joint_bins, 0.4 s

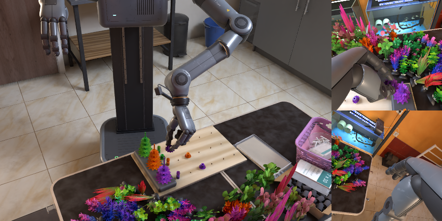R joints 68 98 -44 117 -92 74 -139, 500 -234 515, 0 0 -100, 100 0 0, 96, tips 17 -13 122, 29 106 123, 6 107 125, -18 107 121. L joints 49 48 -77 101 22 -60 127, 619 85 176, 15 -43 -89, -81 -57 13, 1, tips 16 -33 124, 24 -57 125, 6 -44 68, -13 -42 61. Torso joints 594. Camera 1417 -81 929, -79 14 -60, 15 99 3

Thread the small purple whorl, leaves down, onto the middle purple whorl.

128 128 128 128 128 129 129 255 128 128 128 128 128 128 128 128 128 128 128 128 135 109 128 105 132 130 124 0 128 128 128 128 128 128 128 128 128 128 128 128 128
